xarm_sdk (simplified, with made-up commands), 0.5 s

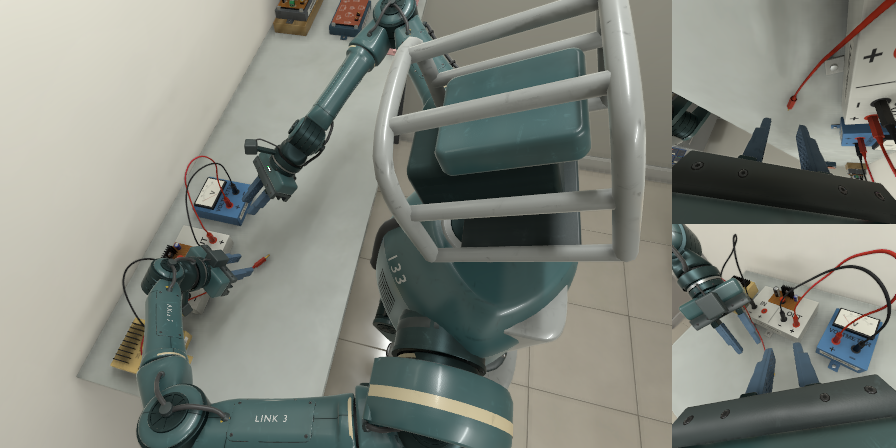R 470 -138 167, 57 48 -67, 64 -77 0, 26. L 471 -22 83, -31 -57 -76, 84 -53 5, 36. Base. Camera 121 282 909, 17 -48 -86, -97 -25 -5
right.set_servo_cartesian([470.4, -138.4, 167.4, 179.6, -48.3, 40.2])
right.set_gripper_position(202)
left.set_servo_cartesian([470.7, -22.1, 83.2, 176.1, 40.1, 55.2])
left.set_gripper_position(279)
base.move(0.0, 0.0, 0.0)

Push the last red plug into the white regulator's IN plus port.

right.set_servo_cartesian([469.5, -147.7, 166.5, 179.5, -48.2, 40.3])
left.set_servo_cartesian([471.8, -48.2, 52.3, 179.9, 40.1, 57.7])
base.move(0.0, -0.2, 0.0)
